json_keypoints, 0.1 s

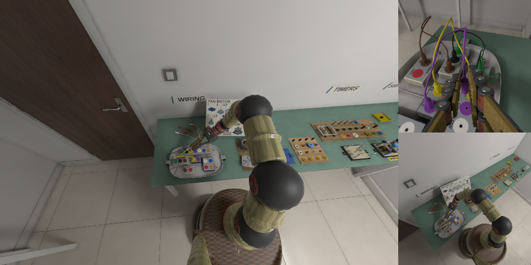R 478 213 105, -34 78 -53, 92 40 1, 11. Base. Camera 50 190 933, 55 -2 -83, -3 -100 0
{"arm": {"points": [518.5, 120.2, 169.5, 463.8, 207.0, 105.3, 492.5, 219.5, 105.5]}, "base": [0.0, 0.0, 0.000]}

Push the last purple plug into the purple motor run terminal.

{"arm": {"points": [517.8, 119.6, 165.2, 464.4, 206.5, 100.2, 491.4, 218.3, 100.5]}, "base": [0.0, 0.1, 0.000]}
